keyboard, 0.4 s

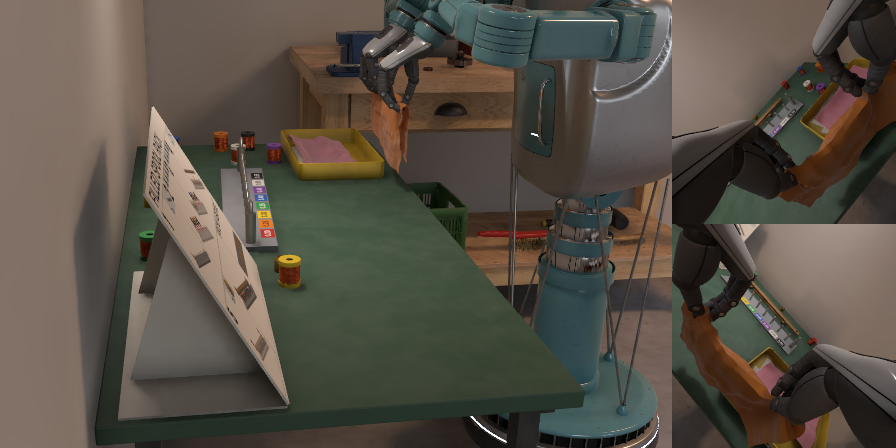R 109 352 1854, 9 100 1, -95 9 -31, 0, tips 15 39 123, 22 52 125, 4 53 124. L 138 352 1694, 9 100 1, 100 -9 4, 0, tips 15 -40 124, 22 -53 125, 5 -52 125. Base. Camera 535, 1 34 94, 100 -3 0

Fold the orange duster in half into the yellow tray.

R> d3 w48 l1 L> d4 w48 l2
